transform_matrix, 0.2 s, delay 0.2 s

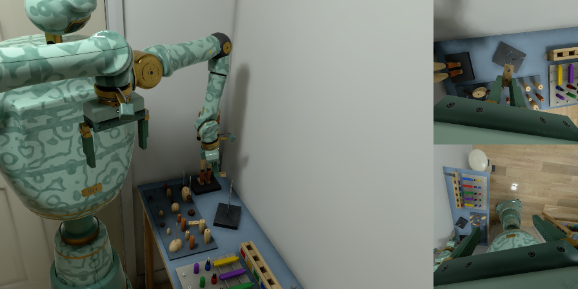R 348 -18 645, 0 1 -100, 0 -100 -1, 110. L 100 526 222, 16 18 -97, 77 -63 1, 17. Base. Camera 965 -336 1080, -61 60 -51, 67 74 7
right matrix: 1.000 0.000 0.000 0.348 0.000 -1.000 0.005 -0.018 0.000 -0.005 -1.000 0.645; gripper: 0.110
left matrix: 0.612 0.774 0.163 0.100 0.753 -0.633 0.180 0.526 0.242 0.013 -0.970 0.222; gripper: 0.017
base: 0.000 0.000 0.000

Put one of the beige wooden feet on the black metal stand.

left matrix: 0.754 0.625 0.202 0.122 0.609 -0.781 0.139 0.538 0.244 0.018 -0.970 0.218; gripper: 0.000
